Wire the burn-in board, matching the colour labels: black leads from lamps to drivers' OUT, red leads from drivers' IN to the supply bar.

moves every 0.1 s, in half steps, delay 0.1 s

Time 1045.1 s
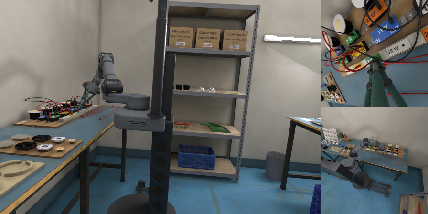C509 R355578651458584465483530594008e406490629

R499502496
R499498496
hold
hold
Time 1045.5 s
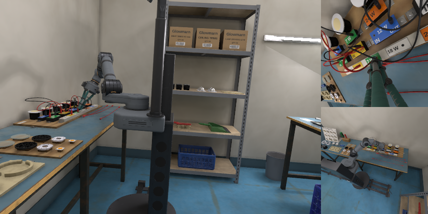C509 R355578651461585466483530594008e405489628

R500498498498500500515
hold
hold
hold
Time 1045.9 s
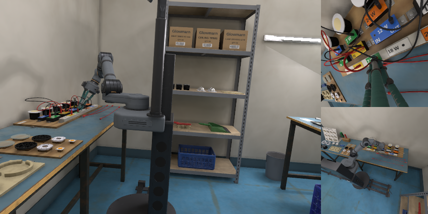C509 R354577651461585465483530594019e405489628

hold
R500500500
R507488503502504498500
R518466509505508495500
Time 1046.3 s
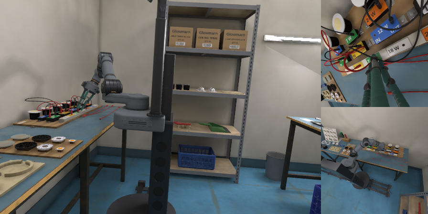C509 R355576651461586466485530594024e406488627

R533444513508518489500
R542432511511530482500
R543436505514538475500
R538448496514542471500
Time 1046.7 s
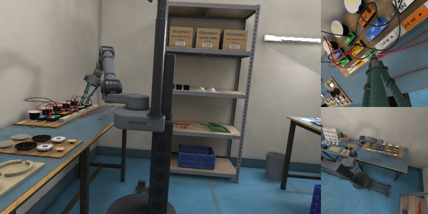C509 R362565653465591479503524597024e409480620

R533458493509542468500
R531464493507542468500
R531470493505544467500
R533472491503544467500
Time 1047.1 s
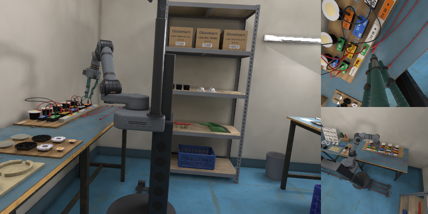C509 R371555651485599495543511590024e409472604

R535478492501542467500
R537484492496542466500
R539490490494542466500
R539496490493542469500
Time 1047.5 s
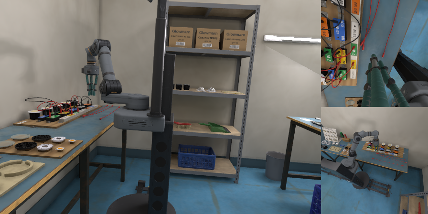C509 R379550649509600495570497571024e406473604

R538502488489542469500
R539506490485542470500e481530544
R539510490483542472500
R538514488482542475500
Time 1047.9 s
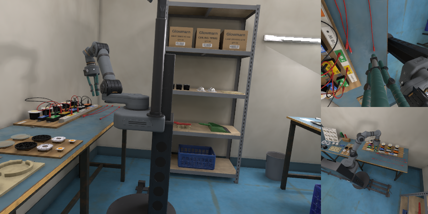C509 R387551647526594480588485546024e402478614

R537516488480542475500
R535520488478544475500
R529524489476542480500
R527528490475542482500
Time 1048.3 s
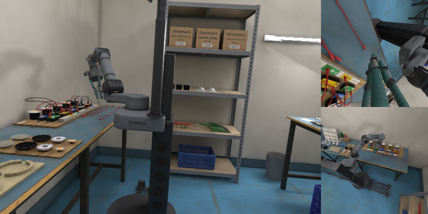C509 R395555644532584455595474519024e402485628

R523532492473542482500
R521538492473544484500
R519540493472544488500
R519540491470544491500
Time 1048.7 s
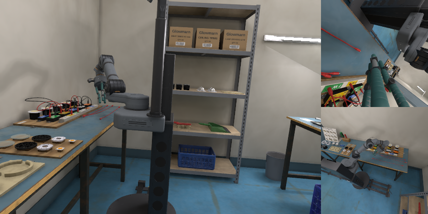C509 R399563642522568430593463494024e407496643

R515536493473540494500
R513530496477534498500
R512524496484526499500
R508516497488518500500
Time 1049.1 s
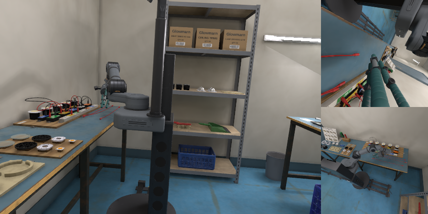C509 R402570641503553415588458477024e415505653

R504510497494510499500
hold
R500500500500500500500
hold
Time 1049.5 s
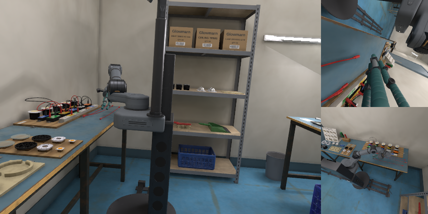C509 R403571641500550413586456474024e417507654

hold
hold
R488524502500502500500
R478548504500506500500
R476560502500506500500
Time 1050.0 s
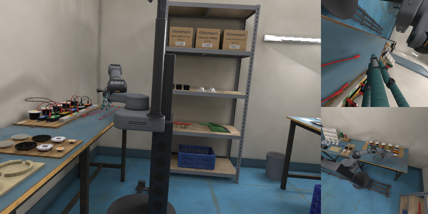C509 R401575641499550413586457474024e416512655

R480558501502506500500
R486550502
R494538503502502502500
R498526500
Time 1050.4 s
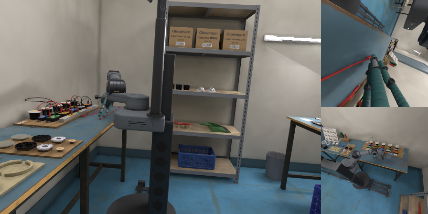C509 R397587641496550413585456471024e414521657

R498516500
R500510500
hold
hold
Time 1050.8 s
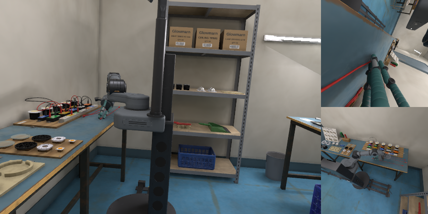C509 R397589641495550413585457470023e414522657

R500508500502500500490
R500508500502500500490
R500508500502500500490
R500508498502500500490
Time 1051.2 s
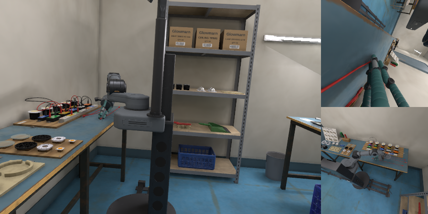C509 R397590642495550413585457470014e414523657

R502504498502500500486
hold
hold
hold
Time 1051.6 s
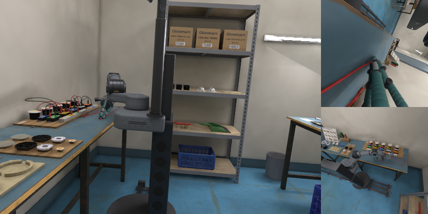C509 R397590642495551414585457470010e414522656

R500488502502498500500
R499462506508494501500
R492432515520488501500
R484408529530480499500
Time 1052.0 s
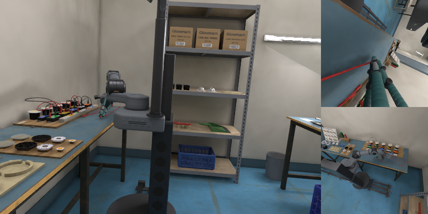C509 R396582643498557418586460470010e413514653

R476402540536472500500
R473414547539470504500
R472428551539468506500
R470440552540468508500
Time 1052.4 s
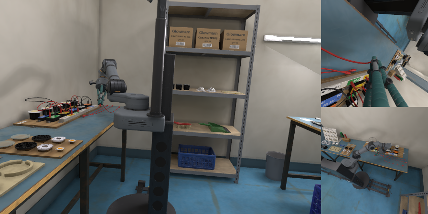C509 R391563653513579440593469479010e407496645

R464450555538466512500
R456458556539466514500
R451468559537468516500
R445476558538468520500
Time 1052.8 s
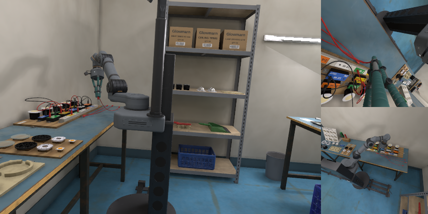C509 R382553666515594470598483496010e402490639

R439484559536466522500e478502467
R434490555536466524500
R432498554535468527500
R430500552533468529500
